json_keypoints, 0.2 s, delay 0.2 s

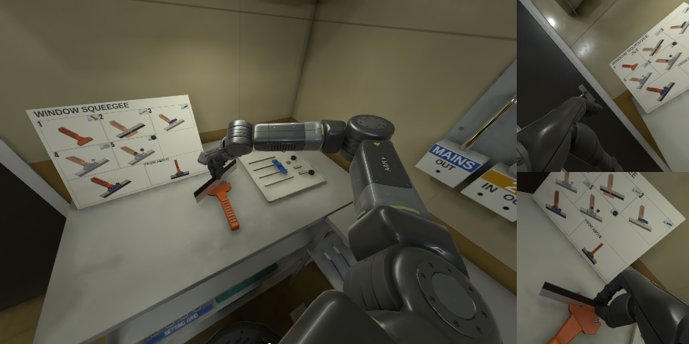R 547 -244 868, 0 0 -100, 99 15 0, 0, tips 15 38 124, 24 49 125, 7 53 124, -10 40 59, -21 39 53. L 529 271 961, 53 -4 -85, -85 7 -53, 96, tips 15 12 123, 21 -106 124, 4 -106 125, -13 -107 122, -28 -104 102. Base. Head -39 36. Camera 124 -55 1300, 55 -50 -67, -62 -78 8
{"right": {"points": [546.8, -244.1, 988.5, 536.7, -245.9, 868.5, 556.5, -242.9, 868.4], "thumb": [15.0, 38.3, 124.0], "index": [24.5, 48.6, 125.2], "middle": [6.9, 52.8, 124.1], "ring": [-9.7, 40.3, 58.9], "little": [-21.1, 39.2, 53.0]}, "left": {"points": [465.7, 276.4, 1062.6, 479.7, 275.2, 930.1, 577.9, 267.0, 991.3], "thumb": [15.0, 12.0, 123.1], "index": [21.1, -105.7, 124.2], "middle": [4.0, -106.2, 125.3], "ring": [-12.5, -106.9, 121.5], "little": [-28.1, -104.4, 102.2]}, "base": [0.0, 0.0, 0.000], "head": [-0.676, 0.635]}

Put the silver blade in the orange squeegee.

{"right": {"points": [546.4, -243.7, 1002.4, 536.2, -245.5, 882.4, 556.0, -242.5, 882.3], "thumb": [17.1, 58.5, 115.9], "index": [21.0, 39.5, 121.2], "middle": [5.8, 46.3, 120.6], "ring": [-10.7, 42.2, 55.9], "little": [-21.4, 41.1, 50.6]}, "left": {"points": [465.7, 276.7, 1062.5, 479.7, 275.4, 929.9, 577.9, 267.2, 991.2], "thumb": [15.0, 11.9, 123.1], "index": [21.1, -105.6, 124.2]}}
